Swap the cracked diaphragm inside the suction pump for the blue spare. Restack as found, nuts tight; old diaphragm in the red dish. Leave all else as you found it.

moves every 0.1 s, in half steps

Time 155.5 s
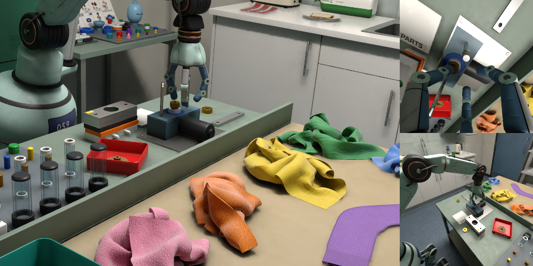C521 R497616616500600499582500443049t500463648i526516647m474515646e434532674

R459502522t500506499
R472504517
hold
hold
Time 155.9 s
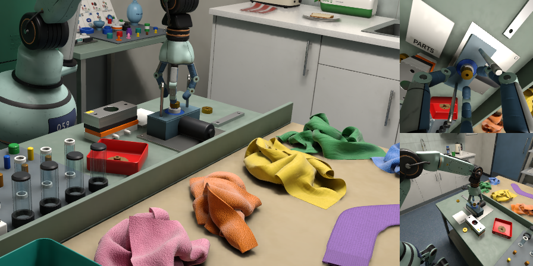C521 R490617620500600499582500443045t500469647i526516647m474515646e430527677

hold
hold
R499508492
R498516484
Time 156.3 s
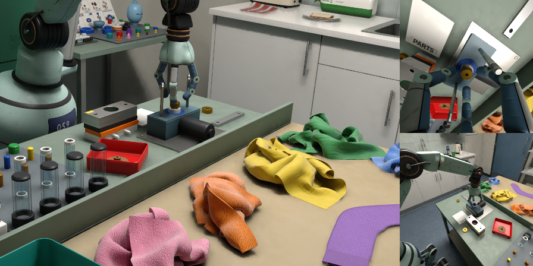C521 R491617620500600499582500443045t500469647i526516647m474515646e430528676

R498518477502500499500
R500514478
R500508487
hold
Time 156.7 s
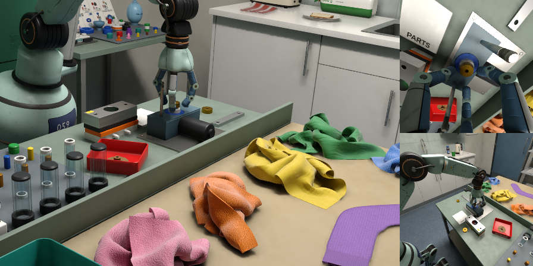C521 R490620615500600500582500443045t500469647i526516647m474515646e431531673

R500500500
hold
hold
R504500499
R509500495500502500500
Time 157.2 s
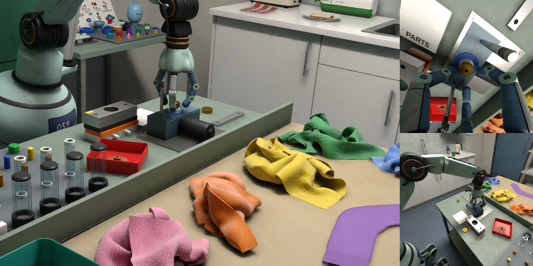C521 R491620615500600500582500443045t500469647i526516647m474515646e432531673

R510500492
R508500493
R509500495
R509500496
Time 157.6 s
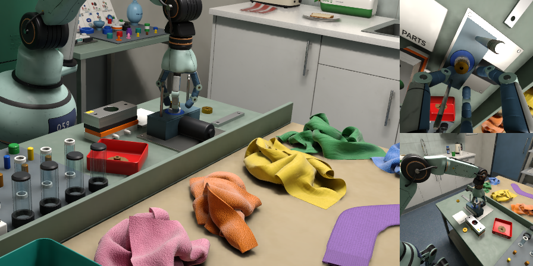C521 R493621613500600500582500442046t500468647i526516647m474515646e433533672

R510500503
R509500507
R509500512t500503499
R511500513t500504499
